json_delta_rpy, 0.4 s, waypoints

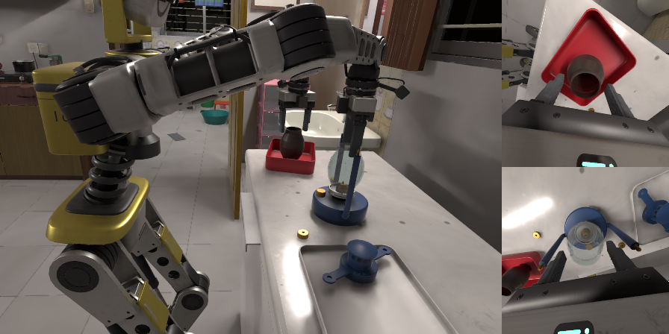R 522 -6 180, 0 0 -100, -15 -99 0, 76. L 453 320 125, 0 0 -100, 96 27 0, 76. Base. Camera 239 -681 412, 7 92 -40, 100 -6 5

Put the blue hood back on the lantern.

{"right": {"position": {"x": -2.2, "y": -12.4, "z": 41.8}, "rotation": {"roll": 0.0, "pitch": 0.0, "yaw": -2.5}}, "left": {"position": {"x": 4.7, "y": -7.4, "z": 27.3}, "rotation": {"roll": 0.0, "pitch": 0.0, "yaw": 0.5}, "grip": 0.40}}
